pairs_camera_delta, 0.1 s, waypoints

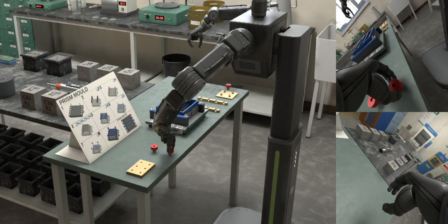R 154 -370 2612, 2 91 41, -97 -8 22, 27, tips 12 19 105, 20 59 105, 5 60 105, -8 34 55, -18 33 50. L 10 161 2041, 1 91 42, -24 41 -88, 25, tips 13 -20 104, 20 -58 105, 5 -57 105, -9 -34 53, -18 -33 48. Base. Camera 1815, -1 -91 -41

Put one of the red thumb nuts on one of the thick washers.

R: position x=+1 y=-1 z=+0 grip=+1 thumb thumb_x=+0 thumb_y=+0 thumb_z=+0 middle middle_x=+0 middle_y=+1 middle_z=+0 ring ring_x=+0 ring_y=+0 ring_z=+0 little little_x=+0 little_y=+0 little_z=-1 | L: position x=-6 y=-32 z=+13 grip=-14 thumb thumb_x=+0 thumb_y=-11 thumb_z=-2 index index_x=-1 index_y=+7 index_z=-2 middle middle_x=+0 middle_y=+7 middle_z=-1 ring ring_x=+0 ring_y=+0 ring_z=-2 little little_x=+0 little_y=+0 little_z=-2 | base forward=+1 left=+0 turn_left=+0.0
